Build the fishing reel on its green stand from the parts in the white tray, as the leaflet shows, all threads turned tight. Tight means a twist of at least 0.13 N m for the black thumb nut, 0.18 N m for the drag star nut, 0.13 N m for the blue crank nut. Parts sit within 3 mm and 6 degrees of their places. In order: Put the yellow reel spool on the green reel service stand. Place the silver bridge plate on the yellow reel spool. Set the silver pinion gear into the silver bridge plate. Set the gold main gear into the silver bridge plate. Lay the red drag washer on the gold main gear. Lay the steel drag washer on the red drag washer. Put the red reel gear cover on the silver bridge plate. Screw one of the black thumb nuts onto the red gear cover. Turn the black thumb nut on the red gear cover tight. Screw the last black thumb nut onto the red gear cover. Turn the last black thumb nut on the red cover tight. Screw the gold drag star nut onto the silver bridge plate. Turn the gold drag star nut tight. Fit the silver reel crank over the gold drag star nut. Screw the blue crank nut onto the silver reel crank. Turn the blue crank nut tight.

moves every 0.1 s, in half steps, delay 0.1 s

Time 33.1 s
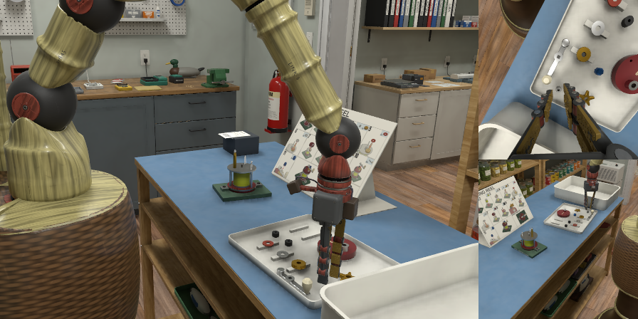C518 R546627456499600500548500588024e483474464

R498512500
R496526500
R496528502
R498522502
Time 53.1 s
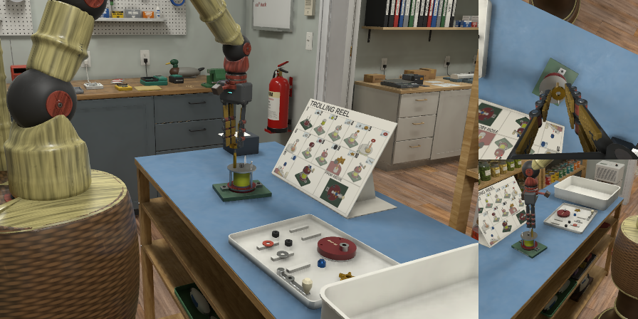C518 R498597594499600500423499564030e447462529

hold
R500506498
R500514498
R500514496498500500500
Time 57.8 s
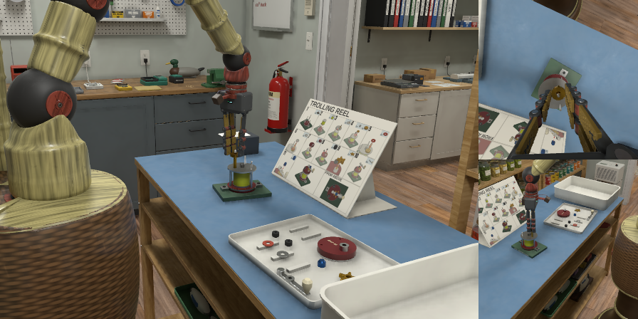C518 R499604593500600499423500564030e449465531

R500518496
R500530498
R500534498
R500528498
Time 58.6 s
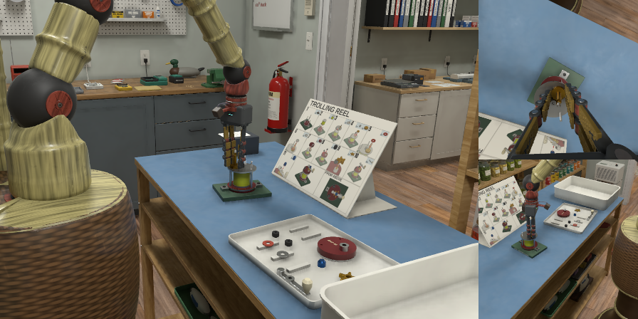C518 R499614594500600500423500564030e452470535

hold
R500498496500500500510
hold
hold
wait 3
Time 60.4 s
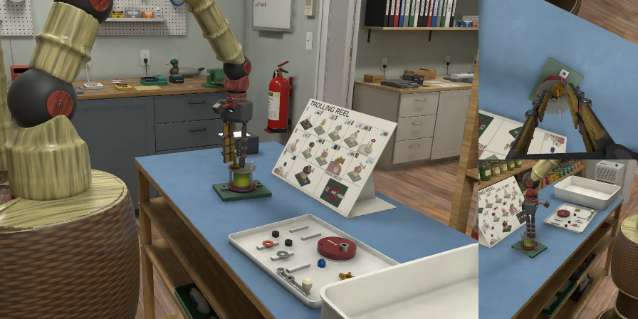C518 R499609594500600500423500564040e450467533

R507422468500502500500
R515450436498506500500
R524478406498510502500
R528494392500510502500
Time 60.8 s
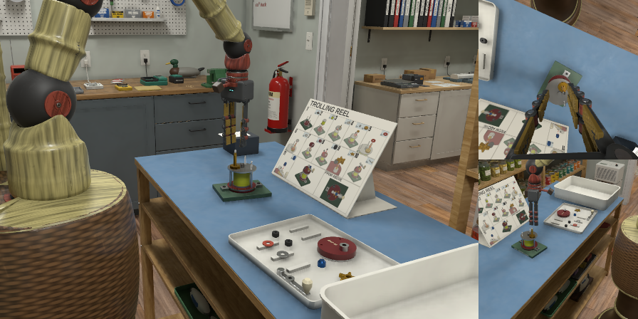C518 R500594587500600500424500565040e446459524

R528506386500510500500
R526510388500510498500
R524516388498510500500
R526518388498510500500
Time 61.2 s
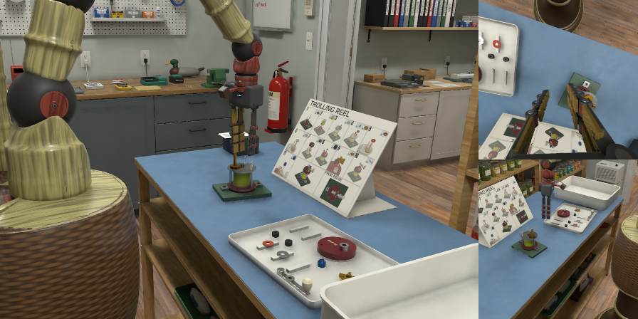C518 R506595564500600501430499571040e447454512

R528524388498512500500
R526528390498512500500
R526532392498510498500
R524538392498510498500
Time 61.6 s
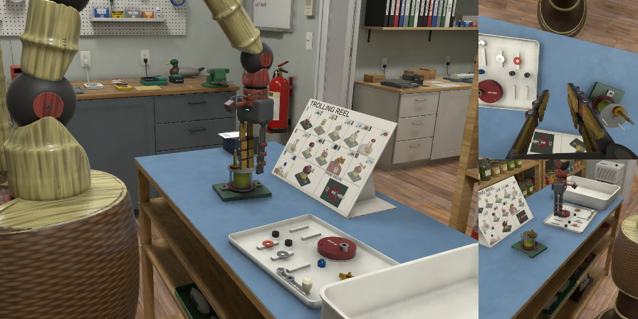C518 R511600540499600501436499577040e451454503

R526542394498510498500
R524548396498510500500
R522558404498510500500
R519566416498510498500
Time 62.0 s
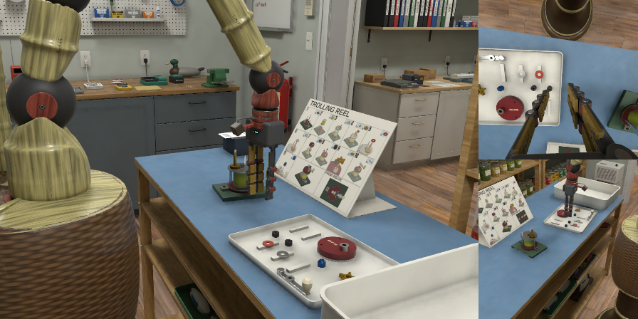C518 R517610518499600501442499581040e458456495

R513564440498508498500
R507552466498506498500
R502534486498504498500
R500516496
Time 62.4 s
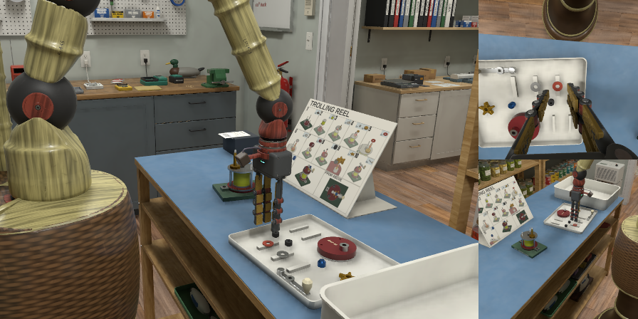C518 R520623504499600501447499585040e468464490

hold
hold
hold
hold
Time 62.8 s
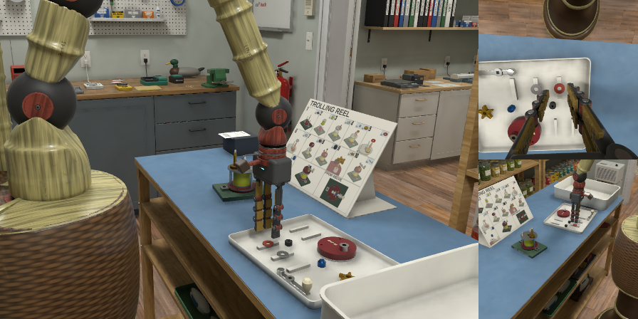C518 R520626504500600500447500585040e469465491

R498498502
hold
R498498502
hold
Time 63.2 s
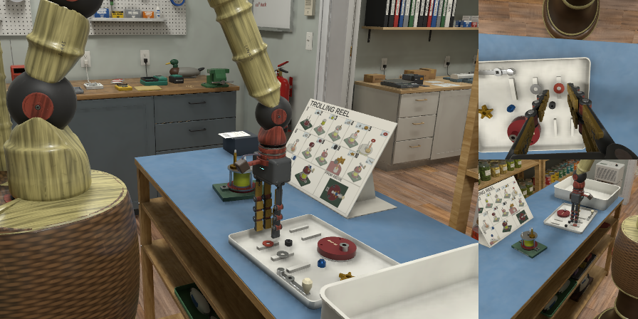C518 R520626504500600500447500585040e469465491

hold
hold
R498514500
R498528500
R498530498
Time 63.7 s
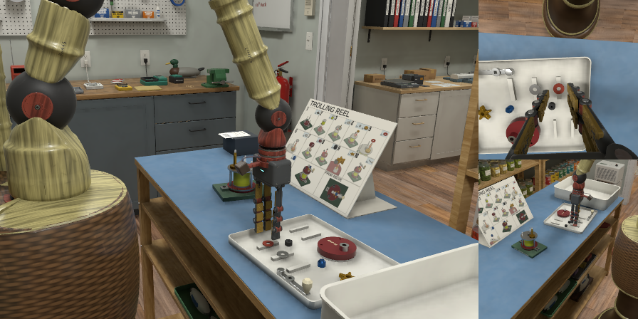C518 R520628504500600500447500585040e470466491

R498522498500500500500
R496514498
R498506500
R498500500
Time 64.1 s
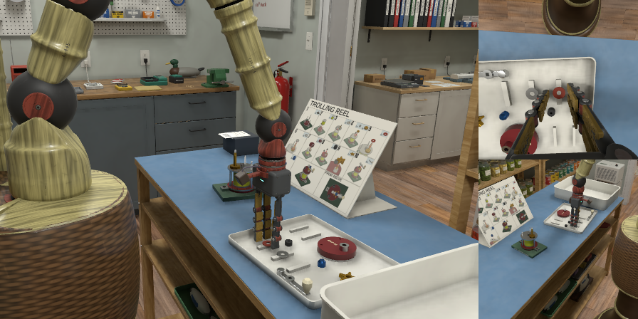C518 R520633504499600500447500585040e474470492

hold
R498498500500500500481
hold
hold
hold
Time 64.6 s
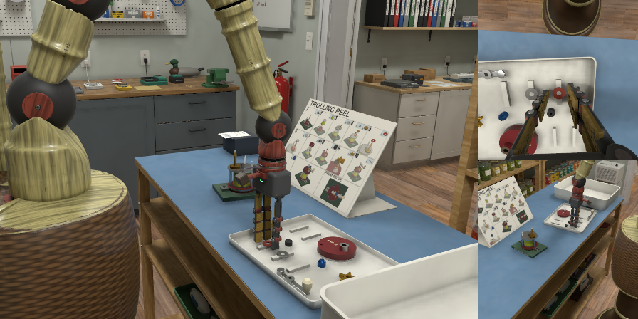C518 R520634504499600500448500585039e474471492

hold
hold
hold
hold
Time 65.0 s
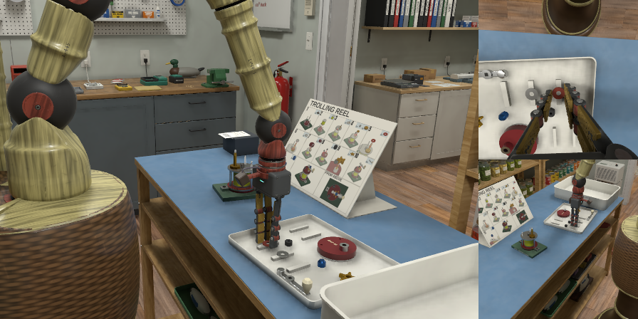C518 R520634504499600500448500585026e474471492

R498496500500500500494
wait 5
R498472498
R498446500
R496422508500496500500
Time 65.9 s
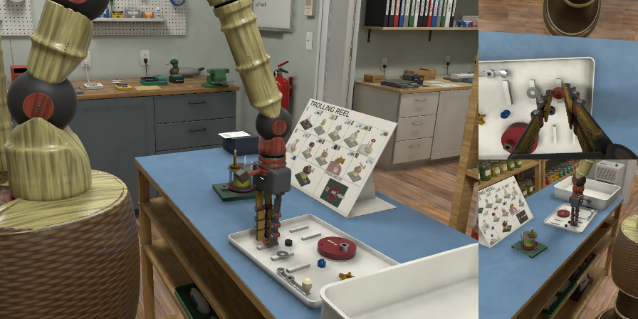C518 R520630504500600500447500585025e473469492

R490412522500492500500
R487406546500488500500
R481410570500488500500
R477422588500488502500
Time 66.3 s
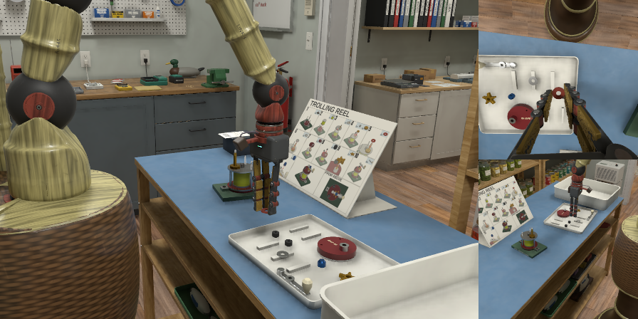C518 R518612511501600500442500581025e461458492

R474434600500488502500
R474446606500486502500
R472454610502486502500
R470464612502488502500
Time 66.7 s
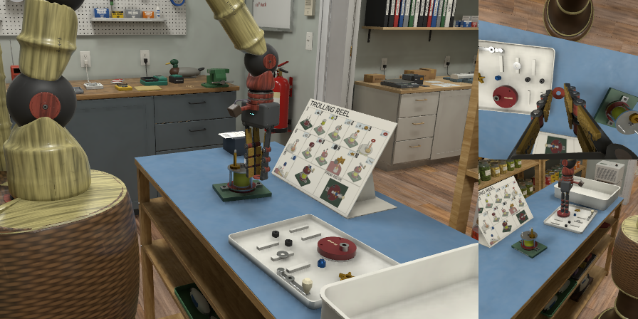C518 R513598532500600499435501576025e450452498

R470468614502488502500
R468476615502486502500
R470482616504486500500
R470488616504488500500
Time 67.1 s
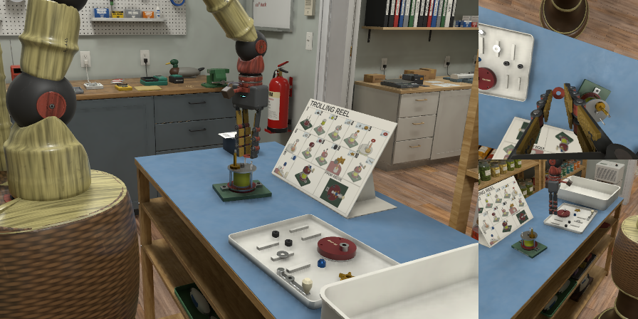C518 R507593557500600499428501569025e446453507

R470494616502488500500
R470504616502488500500
R472512612502488502500
R477520588504488502500
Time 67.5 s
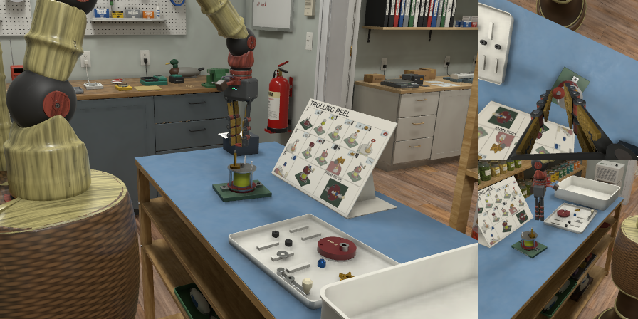C518 R501593582500600499422501562025e445457520

R483524558504492500500
R492520526504496500500
R496512506502498500500
R498504498
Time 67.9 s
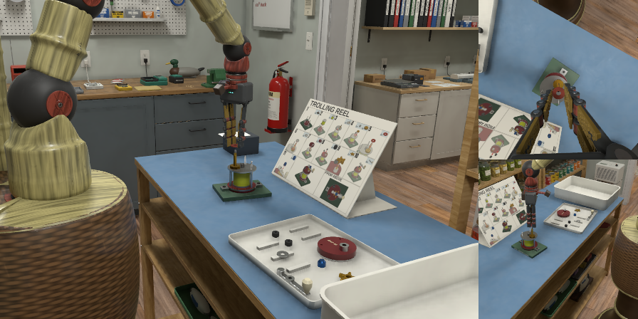C518 R499597594500600500419500558025e447462528

hold
hold
R500508500
R502516498
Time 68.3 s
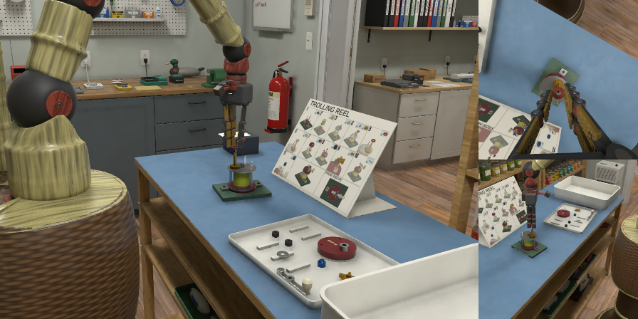C518 R498598594500600500419500558025e447463529

R502516498
R500508498502500500500
R498504496
R498504496
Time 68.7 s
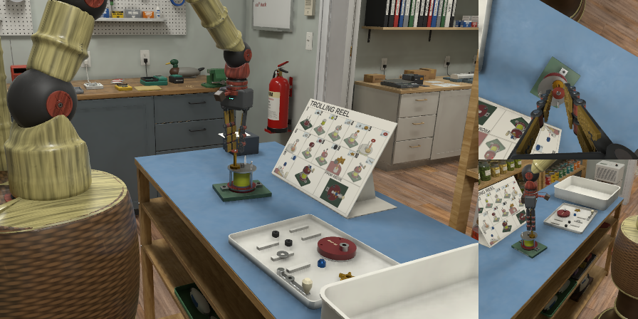C518 R499602594499600500419499558025e448465530

R500504498
R500502498
hold
hold
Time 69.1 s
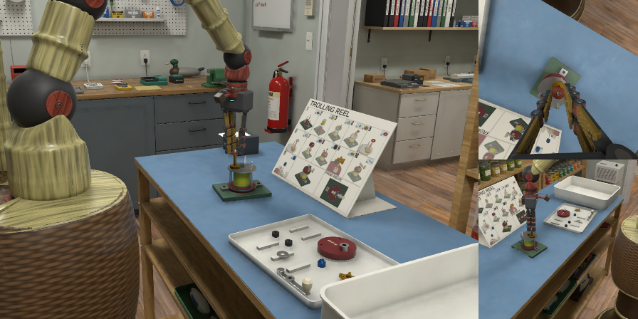C518 R499603594499600500419499558025e448465531

hold
hold
R500496496
R500496494
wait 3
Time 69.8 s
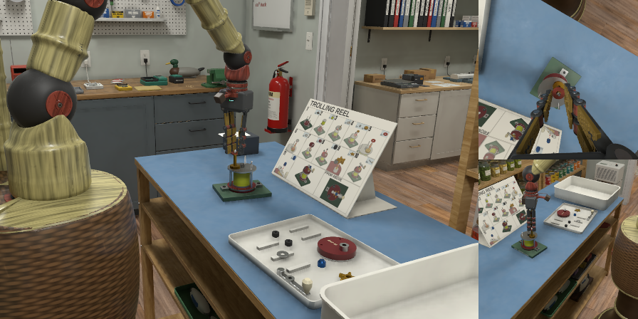C518 R499603594499600500419499558025e448465530

R498500496
R498504498
R500506498
R500504496
hold
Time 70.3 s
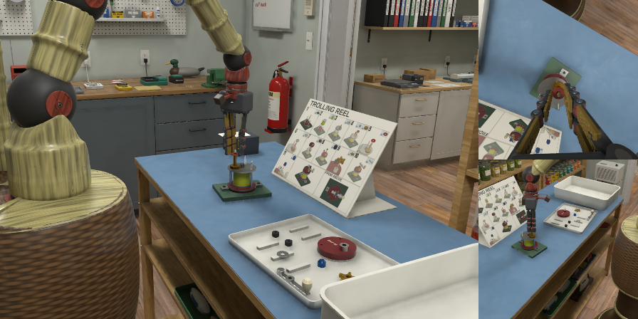C518 R499604594500600500419499558025e449466531

R498500496
hold
hold
R500512498
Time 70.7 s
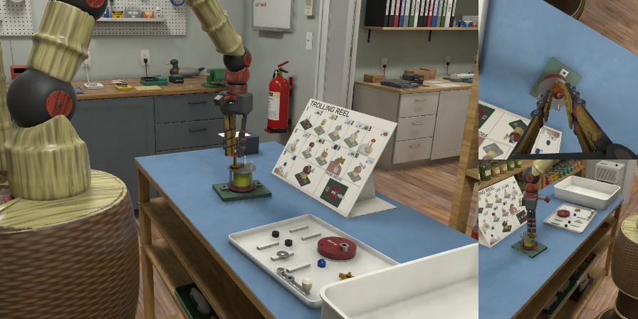C518 R499605594499600500419499558025e449466531

R500526496
R500530496
R500522498
R500514498
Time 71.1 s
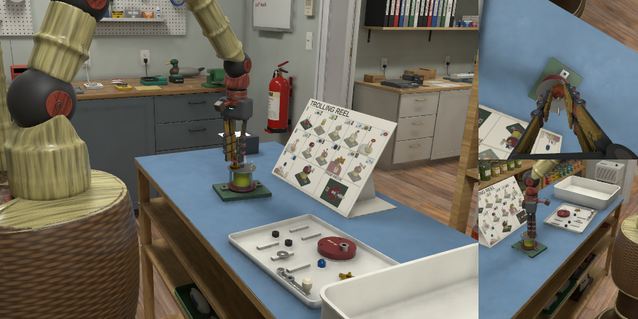C518 R499610594499600500419499558025e450469533

R500508498
hold
hold
hold
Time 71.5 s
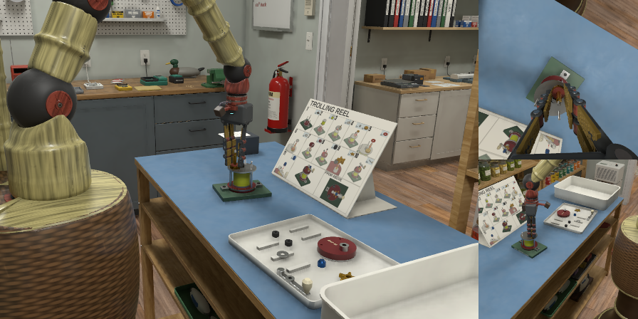C518 R499613594499600500419499558025e451470534

hold
R500496496500500500511
hold
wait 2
R498496498
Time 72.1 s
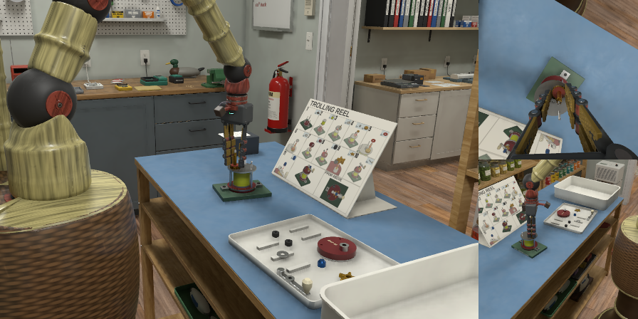C518 R499613593499600500419499558034e451470534

hold
hold
hold
R500476496
R500452496
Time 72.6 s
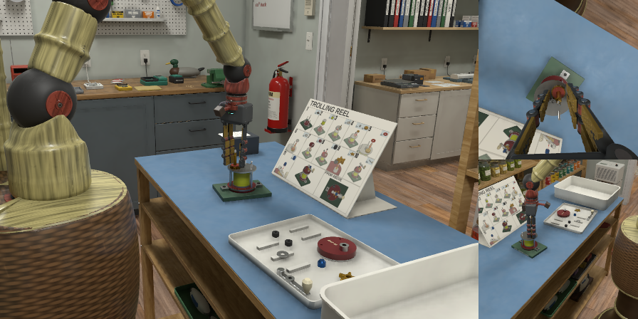C518 R499613594499600500419499558037e451470534

R500426498
R498418492
R507430466500504500500
R517452434500508500503
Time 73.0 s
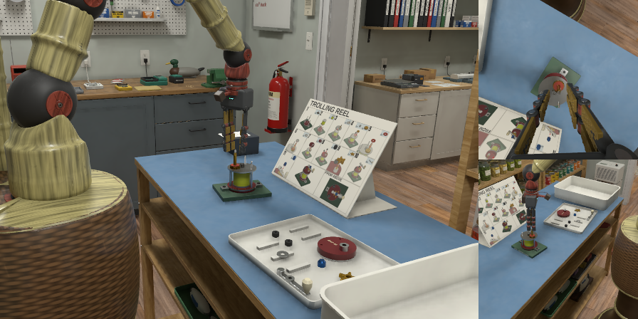C518 R499599593500600501419499558037e447463529

R528474406500510502500
R532490393498510502500
R532502387498510500500
R532508387498512500500
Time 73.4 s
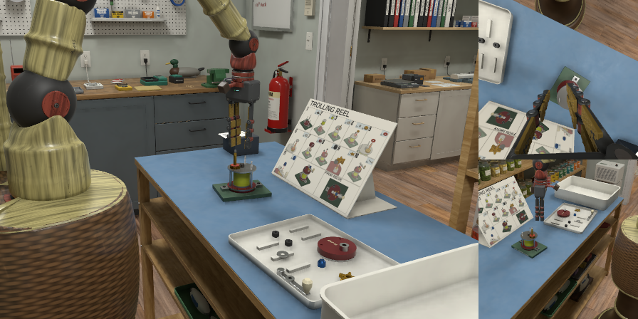C518 R504593576499600501423499563037e447457517

R532512389498512500500
R530516388498512500500
R530520388498512498500
R532520389498510498500
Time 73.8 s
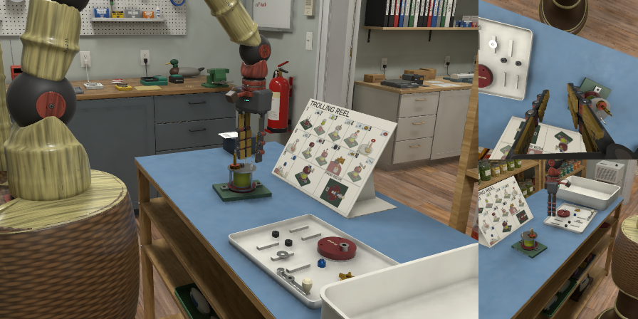C518 R511596552499600501428499570040e449454507

R532524389498510500500
R532526389498512500500
R530530390498512498500
R530534392498512498500
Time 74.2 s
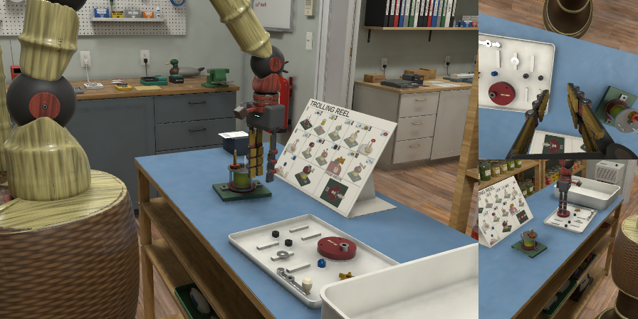C518 R517602528499600501435499576040e454455497

R528540394498512500500
R530546398498510498500
R528556402498510498500
R523562412496512498500
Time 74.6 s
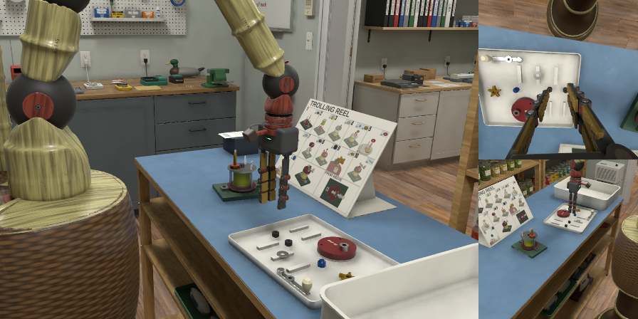C518 R524610506499600501441499581040e461458489

R517560438496510498500
R509550464498506500500
R502532484
R498516496498502498500
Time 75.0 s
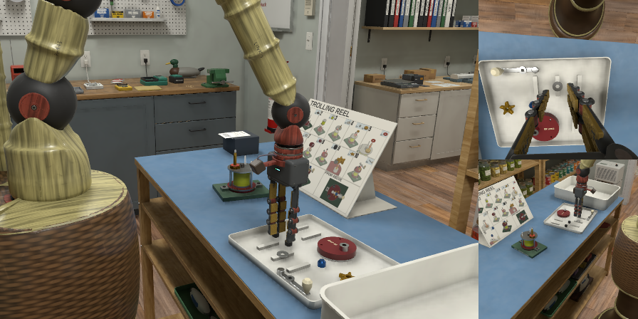C518 R528623491499600501447499585040e471466483

R498504500
hold
hold
hold
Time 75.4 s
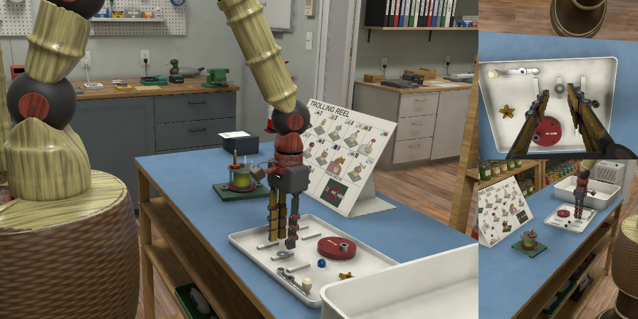C518 R528626491499600500448500585040e473468483

R498498502
R496498504
hold
hold
R498496502
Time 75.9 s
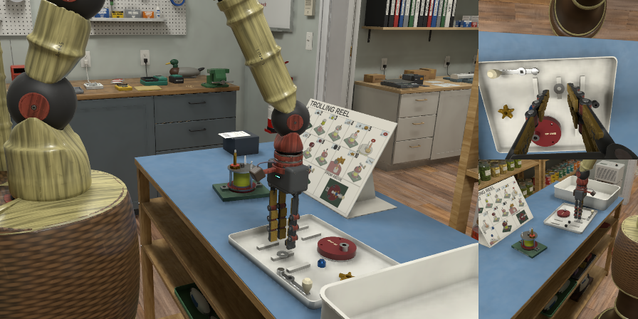C518 R528626491499600500448500585040e473468484

hold
R498500500
R498514500
R496526500
R496528500
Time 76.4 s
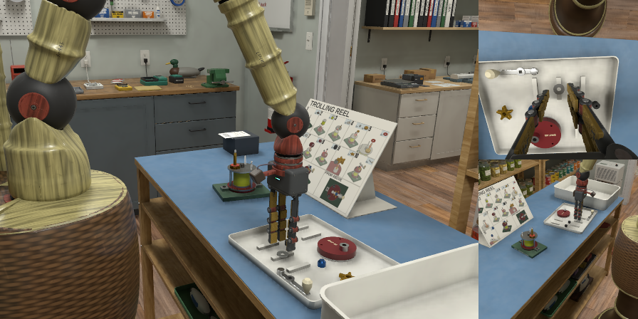C518 R528628491499600500448500585040e473469484

R498522500
R498512500
R498506500
R498500502
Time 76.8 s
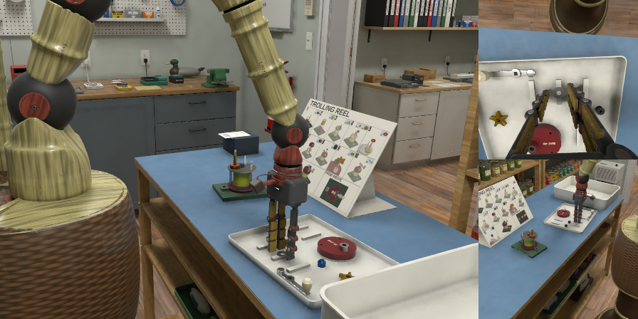C518 R528633491499600500448500585040e477472484

hold
R496496500500500500481
hold
hold
